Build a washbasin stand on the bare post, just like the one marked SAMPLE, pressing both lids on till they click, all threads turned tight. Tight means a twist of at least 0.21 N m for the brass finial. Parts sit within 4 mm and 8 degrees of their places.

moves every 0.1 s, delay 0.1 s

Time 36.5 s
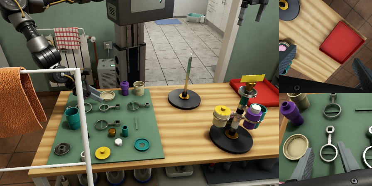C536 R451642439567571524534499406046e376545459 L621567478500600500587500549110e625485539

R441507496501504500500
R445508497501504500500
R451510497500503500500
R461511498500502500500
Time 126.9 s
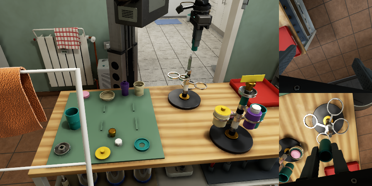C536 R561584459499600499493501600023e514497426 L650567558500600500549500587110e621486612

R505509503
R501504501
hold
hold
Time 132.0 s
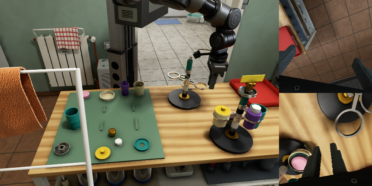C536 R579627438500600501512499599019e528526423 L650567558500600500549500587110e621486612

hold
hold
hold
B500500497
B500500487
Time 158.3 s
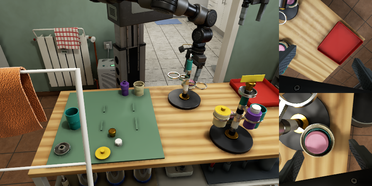C536 R566637481487599495467500594089e524539465 L623567480500600500587500550110e625486541

R456472504501500499500e474467472
R447476496501500499500e466471466
R443480490501500499500e463470468
R442484485e461472470
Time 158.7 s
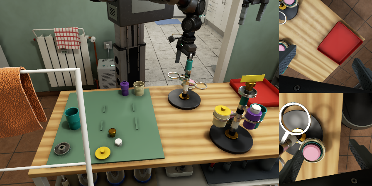C536 R554626485490599496467501594089e516527456 L623567480500600500587500550110e626486541

R442488482501500500500e457479469
R443490480501500499500e453486469
R443492477
R443494475501500499500
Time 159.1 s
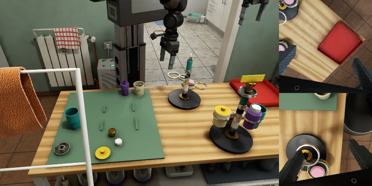C536 R530619479491600496467501594089e500519444 L623567480500600500587500550110e626486541

R444495474
R444496473501500500491
R446497472501500499500
R446499471e431498484
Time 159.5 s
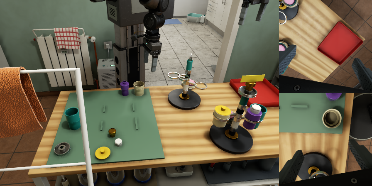C536 R509617469493600497467500594089e478517434 L623567480500600500587500550110e626486541

R447500470
R448500469500500499500
R448500468
R448502467500500499500
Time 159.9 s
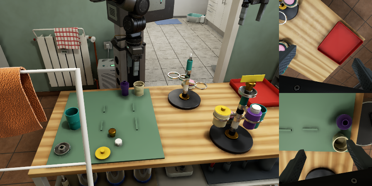C536 R491617459494600498467500594080e450517429 L623567480500600500587500550110e626486541

R449503467e426508510
R450504466500501499500e429508516
R451504465500501499500
R452506464500500499500
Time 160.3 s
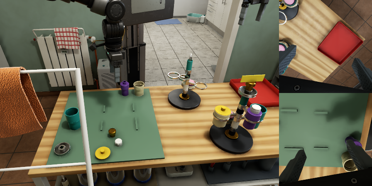C536 R469618445496600498467500594080e420520432 L622567480500600500587500550110e626486541

R452507463500500499500
R452510463500500499500
R454511463500500499500
R455514462
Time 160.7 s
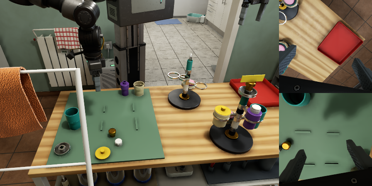C536 R452620433498600499467500595080e398526441 L623567480500600500587500550110e626486541

R458516463500500499500
R463519466
R470520471e492518505
R480520479e496515501
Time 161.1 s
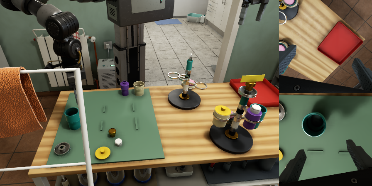C536 R434627417500600500467500595080e388532447 L623567480500600500587500550110e626486541

R489519488
R496514494
R499507498500500500500
hold
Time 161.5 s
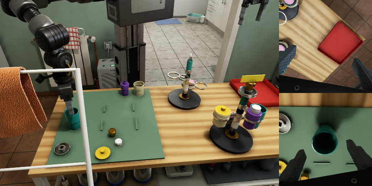C536 R428634411500600500467500594080e388536447 L622567479500600500587500550110e626486541

hold
hold
hold
R501509500
R501518500
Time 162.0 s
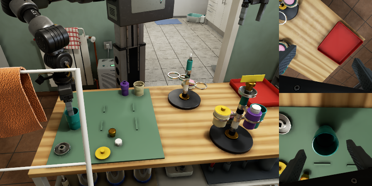C536 R428635411500600500467500594080e388536447 L622567480500600500587500550110e626486541

R500525500e503513497 Le500501500
R500523500e503514499
R500518500
R500512500499500499500
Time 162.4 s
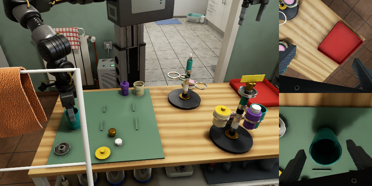C536 R428642411500600500467500594080e390541446 L623567480500600500587500550110e626486541

hold
R500502501
R500500500500500500500
R500500500500500500460
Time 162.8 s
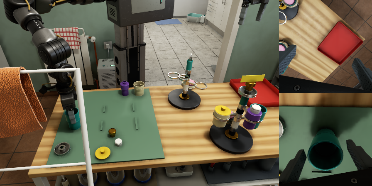C536 R428646411501600499467501594080e390542445 L623567480500600500587500550110e626486541

R500500500500500500460
R500500501500500500460
R500499500500500500460
R500499500500500500490
